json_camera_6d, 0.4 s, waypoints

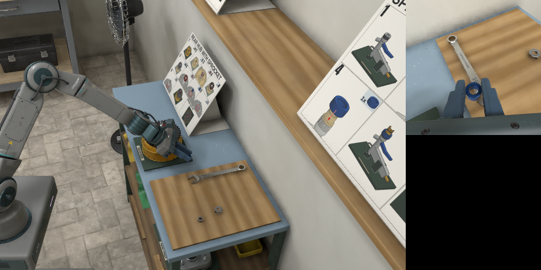R -56 75 1604, 76 52 38, -8 66 -75, 21. Base. Camera 2067, 4 -75 -66
{"arm": {"position": [-0.056, 0.075, 1.604], "rotation": [0.640, -0.545, -0.543, -0.078, 0.657, -0.750], "gripper": 0.021}, "base": [0.000, 0.000, 0.000]}

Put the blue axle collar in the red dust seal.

{"arm": {"position": [-0.145, -0.058, 1.648], "rotation": [0.593, -0.734, -0.330, 0.386, 0.620, -0.683], "gripper": 0.001}, "base": [0.000, 0.000, 0.000]}
